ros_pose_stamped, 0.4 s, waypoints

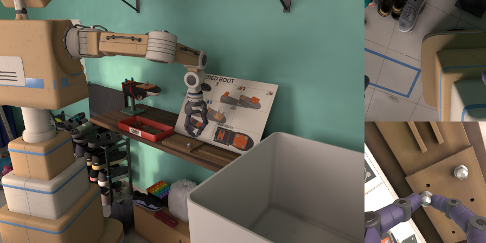R 158 -640 812, 8 -2 -100, -60 80 -7, 7, tips 0 -12 145, 0 12 146. L 272 218 727, 0 0 -100, 0 -100 0, 126, tips 0 75 146, 0 -74 147. Base. Camera -911 -860 1269, 91 24 -35, 25 -97 0
right_pose: {position: {x: 0.1581, y: -0.6399, z: 0.8115}, orientation: {x: -0.318, y: 0.947, z: -0.023, w: 0.037}}
right_gripper: {position: 0.0074}
right_thumb: {thumb_x: 0.0000, thumb_y: -0.0117, thumb_z: 0.1450}
right_index: {index_x: 0.0000, index_y: 0.0123, index_z: 0.1458}
left_pose: {position: {x: 0.2723, y: 0.2178, z: 0.7267}, orientation: {x: -1.000, y: 0.000, z: 0.001, w: 0.001}}
left_gripper: {position: 0.1261}
left_thumb: {thumb_x: 0.0000, thumb_y: 0.0746, thumb_z: 0.1460}
left_index: {index_x: 0.0000, index_y: -0.0741, index_z: 0.1465}
base: {forward: 0.0000, left: 0.0000, turn_left: 0.000}

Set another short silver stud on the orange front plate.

right_pose: {position: {x: 0.2146, y: -0.5116, z: 0.8260}, orientation: {x: -0.314, y: 0.946, z: 0.000, w: 0.075}}
right_gripper: {position: 0.0000}
right_thumb: {thumb_x: 0.0000, thumb_y: 0.0069, thumb_z: 0.1349}
right_index: {index_x: 0.0000, index_y: -0.0175, index_z: 0.1290}
left_pose: {position: {x: 0.2720, y: 0.2179, z: 0.7269}, orientation: {x: -1.000, y: 0.000, z: 0.001, w: 0.000}}
base: {forward: -0.0001, left: 0.0001, turn_left: 0.000}
